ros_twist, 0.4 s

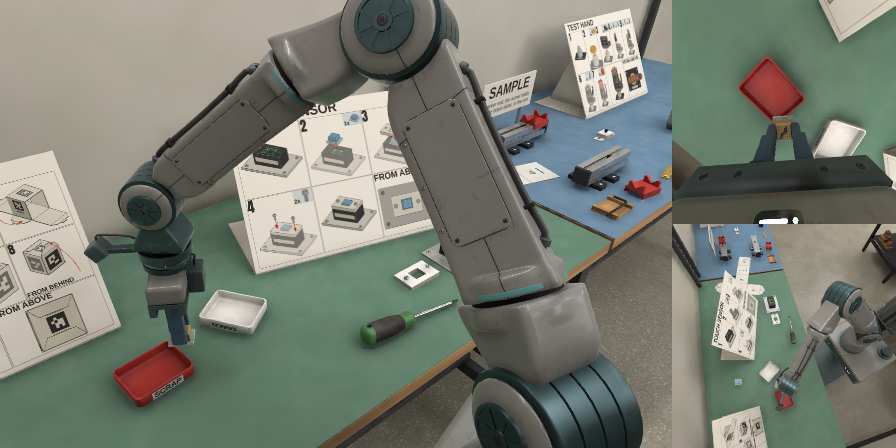R 551 47 77, -1 0 -100, 72 -70 -1, 21. Base. Camera 29 373 636, 50 -67 -54, -79 -61 2

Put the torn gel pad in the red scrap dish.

twist: {linear: {x: 0.025, y: 0.074, z: -0.028}, angular: {x: -0.01, y: 0.01, z: -0.09}}
gripper: {position: 0.015}
cmd_vel: {linear: {x: 0.000, y: 0.000}, angular: {z: 0.000}}
